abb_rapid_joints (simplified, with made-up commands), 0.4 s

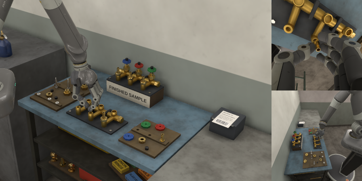R joints -32 24 -15 133 -7 19 42, 467 104 95, 16 -7 -99, 89 -41 17, 9, tips 0 -15 174, 30 11 176, 0 17 178, -30 11 176. Torso joints 809. Base. Camera 324 -1283 917, 22 85 -48, 97 -24 2
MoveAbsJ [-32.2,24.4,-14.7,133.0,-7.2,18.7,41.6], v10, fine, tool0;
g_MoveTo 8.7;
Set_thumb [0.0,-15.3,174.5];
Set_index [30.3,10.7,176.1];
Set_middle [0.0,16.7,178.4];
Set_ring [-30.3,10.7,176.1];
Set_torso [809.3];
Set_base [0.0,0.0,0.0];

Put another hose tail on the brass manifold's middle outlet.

MoveAbsJ [-33.2,24.8,-15.3,133.2,-7.1,17.7,42.5], v10, fine, tool0;
g_MoveTo 0.0;
Set_thumb [0.0,-11.0,172.6];
Set_index [30.3,11.5,176.1];
Set_middle [0.0,10.2,176.2];
Set_ring [-30.3,11.4,176.1];
